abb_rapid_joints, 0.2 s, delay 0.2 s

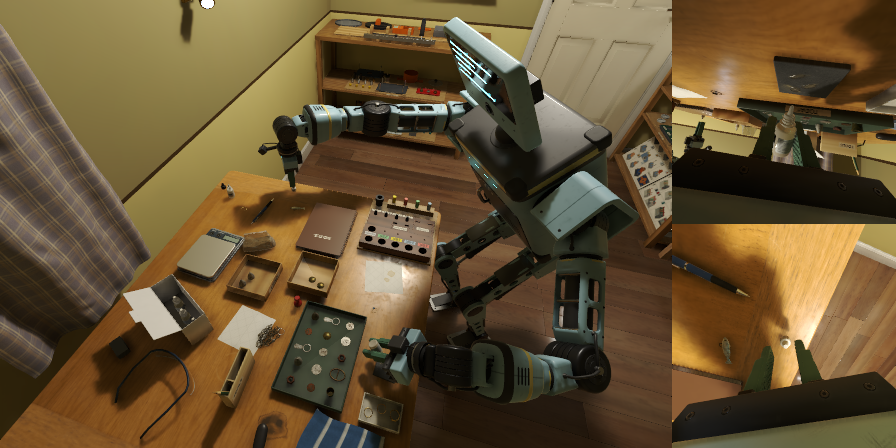R joints 128 18 -91 25 92 -91 7, 721 -324 50, 0 0 -100, -1 -100 0, 30. L joints 70 53 -19 92 89 -62 144, 638 348 46, 57 -58 -58, 73 69 2, 23. Torso joints 264. Base. Camera 806 665 843, -17 -67 -72, -97 25 0
T_ROB_R: MoveAbsJ [127.7,18.2,-91.5,24.6,91.5,-91.5,6.9], vmax, fine, tool0;
T_ROB_R: g_MoveTo 30.3;
T_ROB_L: MoveAbsJ [69.6,53.4,-19.4,91.7,88.6,-62.1,143.5], vmax, fine, tool0;
T_ROB_L: g_MoveTo 22.6;
Set_torso [263.9];
Set_base [0.0,0.0,0.0];

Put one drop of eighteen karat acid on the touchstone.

T_ROB_R: MoveAbsJ [127.7,18.2,-91.5,24.6,91.5,-91.5,6.8], vmax, fine, tool0;
T_ROB_L: MoveAbsJ [71.2,54.1,-19.7,92.2,88.9,-63.1,144.8], vmax, fine, tool0;
T_ROB_L: g_MoveTo 20.7;
Set_base [-0.1,-0.1,0.0];
